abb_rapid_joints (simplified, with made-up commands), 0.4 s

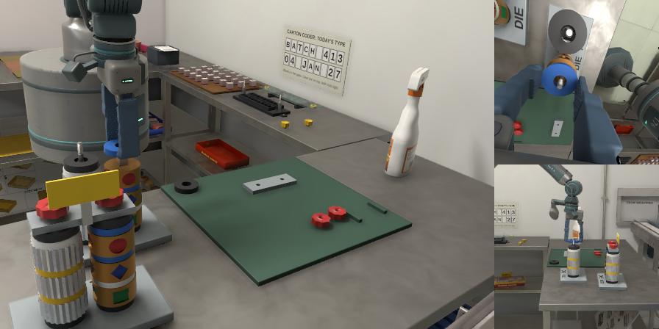R joints 35 42 90 -1 54 -100, 505 -342 185, -9 5 -99, -90 42 10, 55. Torso joints 249. Camera 1083 -844 477, -48 78 -41, 83 55 7
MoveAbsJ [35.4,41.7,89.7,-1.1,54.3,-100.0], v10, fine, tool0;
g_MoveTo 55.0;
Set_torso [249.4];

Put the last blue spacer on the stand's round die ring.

MoveAbsJ [35.4,43.8,90.5,-1.1,51.2,-99.9], v80, fine, tool0;
g_MoveTo 41.5;
